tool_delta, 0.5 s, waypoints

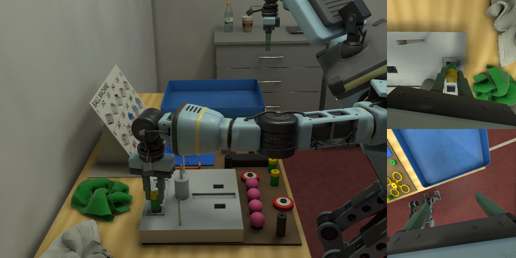R 308 434 1762, 0 100 0, 16 0 99, 110. L -122 629 926, 0 100 0, -97 0 24, 26. Base. Camera 728, -1 42 91, 100 3 0

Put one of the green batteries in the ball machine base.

R500500500 L500500507500500500495 B500500500
